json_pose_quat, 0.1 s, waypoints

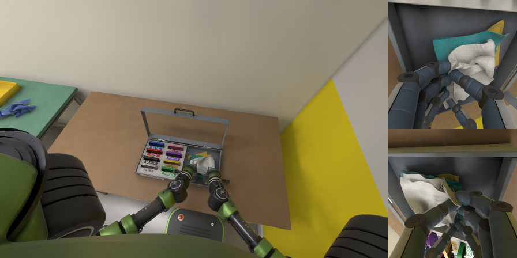R 361 -13 895, 35 23 -91, -93 -2 -36, 0, tips 0 -1 144, 12 13 144, -12 9 149. L 361 57 896, 35 -22 -91, 93 -1 36, 0, tips 0 4 143, 12 -9 145, -12 -6 148. Base. Camera 99 13 1784, 52 10 -85, 19 -98 0
{"right": {"position": [0.361, -0.013, 0.895], "rotation": [0.210, -0.712, 0.668, -0.049], "gripper": 0.000, "thumb": [0.000, -0.001, 0.144], "index": [0.012, 0.013, 0.144], "middle": [-0.012, 0.009, 0.149]}, "left": {"position": [0.361, 0.057, 0.896], "rotation": [0.205, 0.708, 0.673, 0.052], "gripper": 0.000, "thumb": [0.000, 0.004, 0.143], "index": [0.012, -0.009, 0.145], "middle": [-0.012, -0.006, 0.148]}, "base": [0.000, 0.000, 0.000]}

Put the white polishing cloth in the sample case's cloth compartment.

{"right": {"position": [0.355, -0.014, 0.897], "rotation": [0.176, -0.714, 0.678, -0.014], "gripper": 0.021, "thumb": [0.000, -0.022, 0.146], "index": [0.012, 0.019, 0.147], "middle": [-0.012, 0.019, 0.147]}, "left": {"position": [0.355, 0.058, 0.897], "rotation": [0.172, 0.708, 0.685, 0.015], "gripper": 0.022, "thumb": [0.000, 0.021, 0.146], "index": [0.012, -0.019, 0.147], "middle": [-0.012, -0.020, 0.146]}}
